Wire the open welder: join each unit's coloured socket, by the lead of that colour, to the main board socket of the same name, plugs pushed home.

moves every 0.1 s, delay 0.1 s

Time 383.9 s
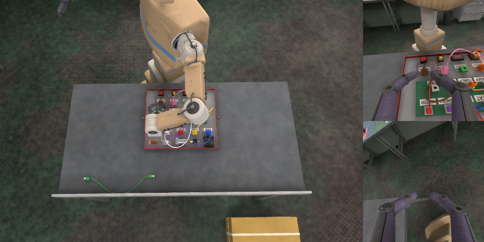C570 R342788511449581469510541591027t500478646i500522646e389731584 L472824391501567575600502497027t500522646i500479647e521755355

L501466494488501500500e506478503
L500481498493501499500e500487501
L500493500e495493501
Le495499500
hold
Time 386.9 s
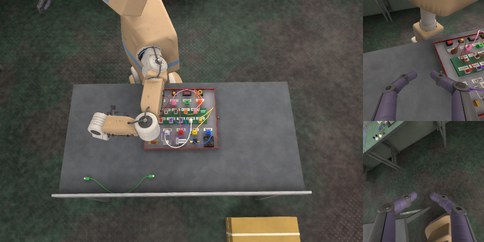C570 R316788518445581478524541588027t500478646i500522646e374731583 L424817375511575565598503479027t500522646i500479647e470750336

L492518476494506512500e499497500
L491521471493508514500
L490521468492509515500
L490519467491510514500
L490516467490510514500
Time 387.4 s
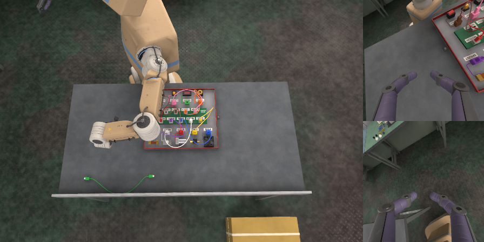C570 R316788518445581478524541588027t500478646i500522646e374731583 L419828359501584554590523463027t500522646i500479647e468750336

L490514468490511513500
L488511468490511512500
L487509470490511511500
L486508471489512512500
L485507472489512512500e492506501
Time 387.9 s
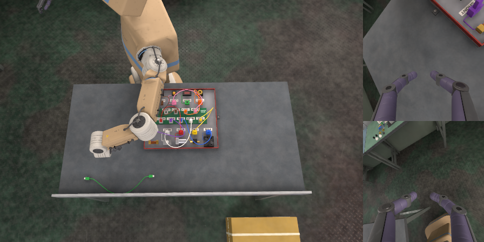C570 R316788518445581478524541588027t500478646i500522646e374731583 L412835341491592539574533441027t500522646i500479647e465750336

L485506472490512511500e491507500
L484506473490512511500e490506501
L482505474490512511500e490505501
L483505476490512511500e491505502
L482504476489512511500
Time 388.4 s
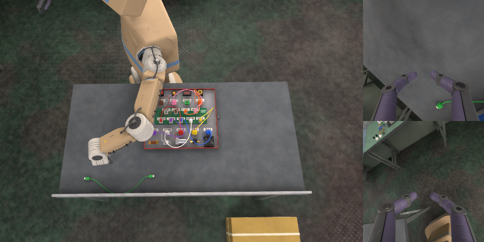C570 R316789518445581478524541588027t500478646i500522646e374732583 L402839326480594526551533420027t500522646i500479647e461754336

L482503476489512511500
L482503478490513510500
L482503479490513510500
L482503479489512510500
L482502480489512511500
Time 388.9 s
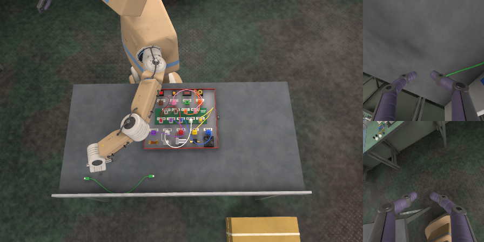C570 R316788518445581478524541588027t500478646i500522646e374731583 L392841313468593515525523406027t500522646i500479647e456756337

L482501480489512511500
L483501481490512510500
L482501481489512510500
L483501482489511510500
L486500485491509509500
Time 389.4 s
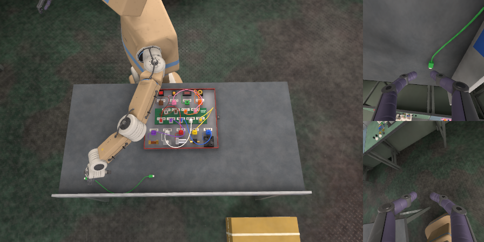C570 R316788518445581478524541588027t500478646i500522646e374731583 L381843302453588506499507400027t500522646i500479647e452760338

L491499490493507506500
L495499495496504504500
hold
hold
hold
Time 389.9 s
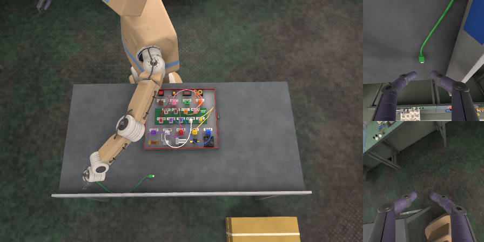C570 R316788518445581478524541588027t500478646i500522646e374731583 L378843299448585504492500400027t500522646i500479647e450763339

hold
hold
L501498503
hold
hold
hold
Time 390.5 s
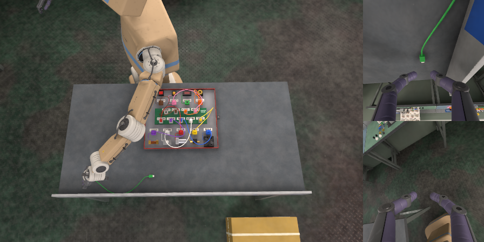C570 R316788518445581478524541588027t500478646i500522646e374731583 L378843299448585504492500400027t500522646i500479647e451762338

L501509502499498499500
L501520503499496498500
L501523503
L501521502t500495500i500506500
L502515501
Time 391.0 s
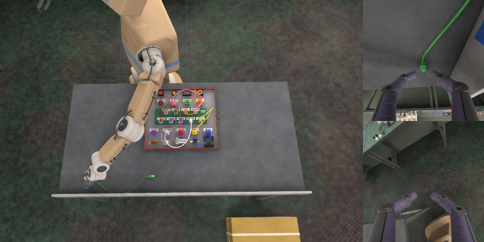C570 R316788518445581478524541588027t500478646i500522646e374731583 L378853299450586502496500400025t500521646i500479647e449768339

L502508502t500495500i500506500
L501502502t500495500i500506500
L501500502500500500500t500495500i500506500
L501500501t500495500
Li500506500
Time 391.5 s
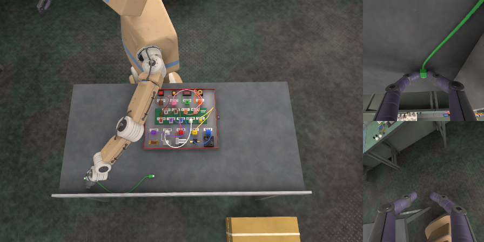C570 R316788518445581478524541588027t500478646i500522646e374731583 L379855300449586502496500400012t500514646i500486647e448770340

Lt500494498i500510496
Lt500484492i500525487
Lt500475486i500537477
Lt500474485i500538475
L501497502i500538475
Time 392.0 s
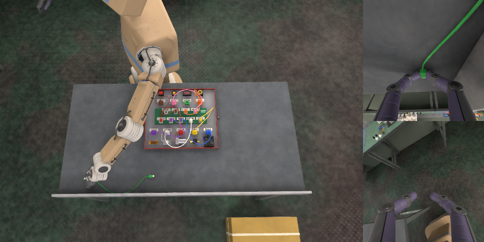C570 R316788518445581478524541588027t500478646i500522646e374731583 L378855300450586502496500400007t500512645i500488646e448770340

L502487506501499499500
L502475513503499497500t500477487i500536478
L502469528506498493500t500483491i500528485
L503469542508497490500t500488495i500521490
L504473549510497488500t500485493i500525487
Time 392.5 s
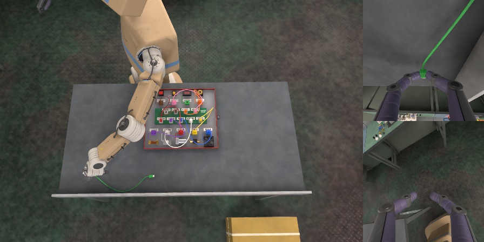C570 R316788518445581478524541588027t500478646i500522646e374731583 L379845310457590507499508400008t500512645i500488646e452760338

L504475552511496487500t500482491i500529484
L504478552510496487500t500479489i500532482
L506478553510496487500t500476487i500535478
L506478552510496487500t500474485i500538475
L507478552509496487500
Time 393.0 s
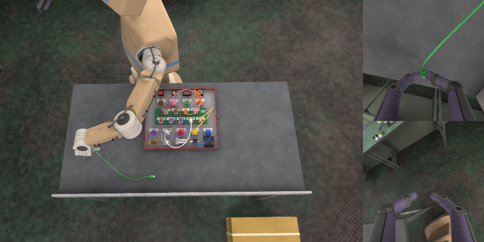C570 R316788518445581478524541588027t500478646i500522646e374731583 L382833337476595521511524404007t500512645i500488646e449751340

L508477553509497488500
L508477552508497488500t500475486
L509477552508496488500e484487510
L509478551508496488500e486484510
L511477552508496488500e486484511
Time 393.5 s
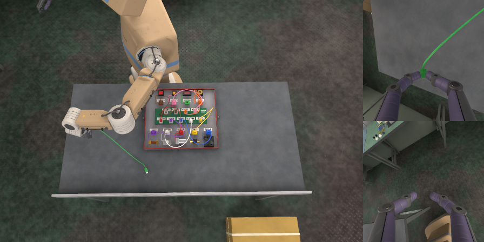C570 R316788518445581478524541588027t500478646i500522646e374731583 L385823362493595532522533408007t500511645i500488646e445746342

L511477552508496488500e486484512
L512477551508496488500e487487511
L513478550507496488500e486491511
L514478549507496488500e487491511
L515478550508496487500e488491511
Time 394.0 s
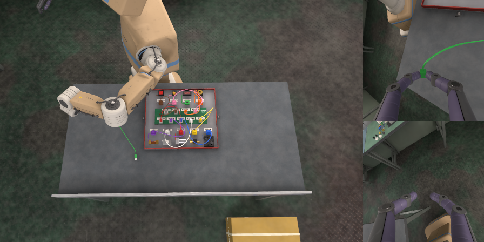C570 R316788518445581478524541588027t500478646i500522646e374731583 L392810391511589544538537415007t500511645i500488646e438737348

L516478549508496486500
L518478549507495486500
L520481547508494485500
L523484542508494484500
L527488536508494482500
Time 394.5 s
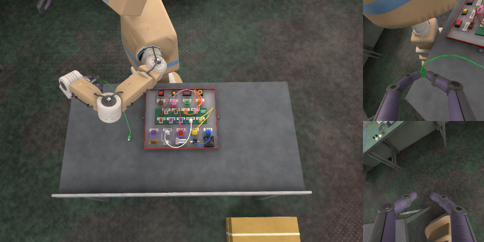C570 R316788518445581478524541588027t500478646i500522646e374731583 L401800416528578556555535424007t500511645i500488646e433739351

L528492530507494483500
L524496521506494486500
L518498513505495489500
L511499507t500477488i500535478
Lt500483492i500528485
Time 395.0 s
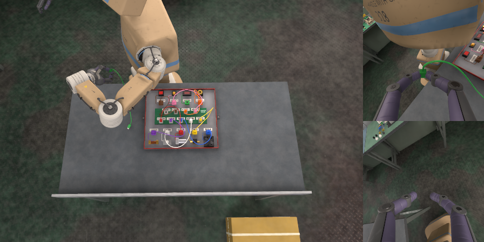C570 R316788518445581478524541588027t500478646i500522646e374731583 L412798427538565565568528432007t500512645i500488646e434747348

L502499501501500499500t500489495i500519491
hold
hold
hold
hold
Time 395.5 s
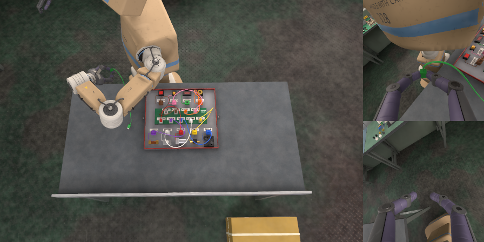C570 R316788518445581478524541588027t500478646i500522646e374731583 L412798427539564566569527433008t500513646i500488646e434748348

L502500499
hold
hold
hold
hold
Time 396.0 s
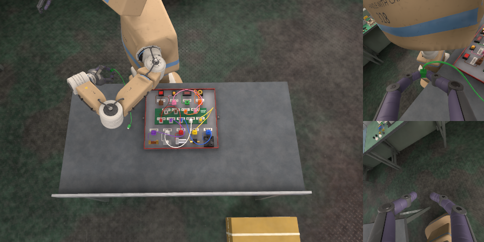C570 R316788518445581478524541588027t500478646i500522646e374731583 L412799427539564566569527433008t500513646i500488646e434748348

B500500504
B500500516
B500500533
B500500549
B500500560
L502499499 B500501566
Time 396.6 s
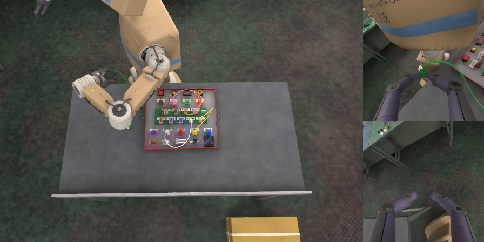C570 R312789502448581472514541590027t500478646i500522646e360731570 L418798422531564570576527441008t500513646i500488646e451748346

B500501566
B500500562
B500500553
B500500538
B500500520
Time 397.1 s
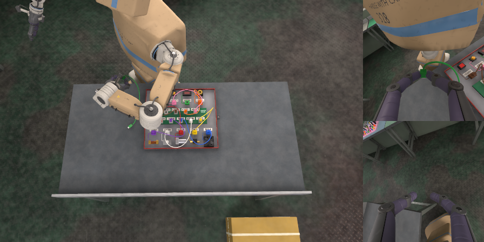C570 R310788470455581461494541591027t500478646i500522646e343731549 L431798415515564575587528459008t500513646i500488646e478748348

hold
hold
hold
hold
hold
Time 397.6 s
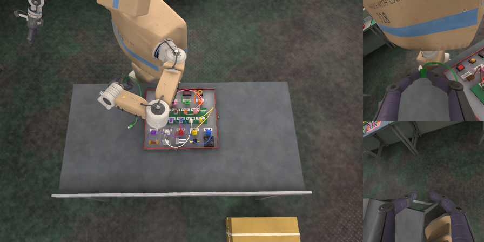C570 R310788467456581460492541591027t500478646i500522646e342731548 L432798414514564575588527461008t500513646i500488646e480748348

hold
hold
L511506496501498498500
L521515490502496496500
L529522485503493494500
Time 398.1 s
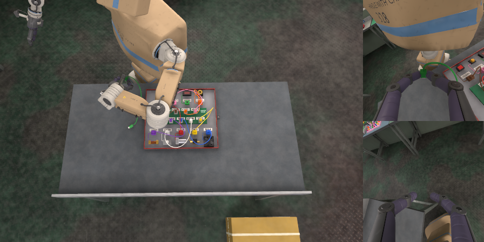C570 R310789467456581460492541591027t500478646i500522646e342731548 L435800413514563576589526462008t500513646i500488646e484750347

L536527482503492493500
L538529481503492493500
L538529481503491492500
L538529481502491492500t500485494i500523489
L538529481502492493500t500482492i500527486
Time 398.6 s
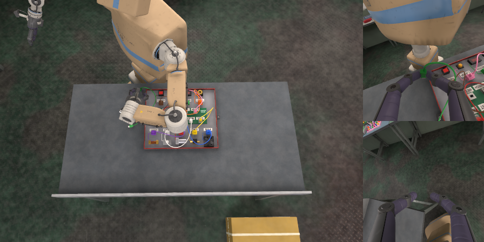C570 R310788467456581460492541591027t500478646i500522646e342731548 L453816403509557582596516479008t500513646i500488646e504759346

L537528481502492493500t500480490i500530483
L537528481501491493500t500477488i500534480
L537529481500491493500t500475486i500537477
L536528482501492494500t500474485i500538475
L530523486501493495500e510503503
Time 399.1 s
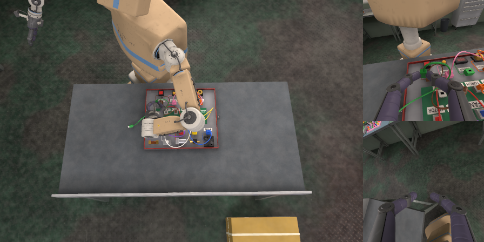C570 R310788467456581460492541591027t500478646i500522646e342731548 L473831393501553585600504496007t500512645i500488646e518764348

L523517489500495496500
L512508494499498497500
Lt500477487i500535478
L500499501499500500500t500482491i500527485
Lt500488495i500519491
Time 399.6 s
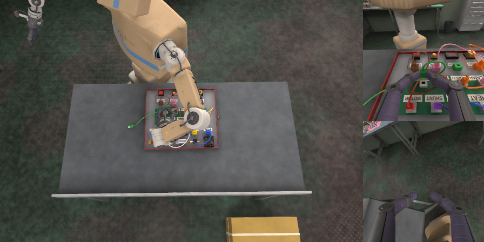C570 R310788467456581460492541591027t500478646i500522646e342731548 L481838389499552585600499502007t500512645i500488646e520765349

hold
Lt500488495
hold
hold
L499498501
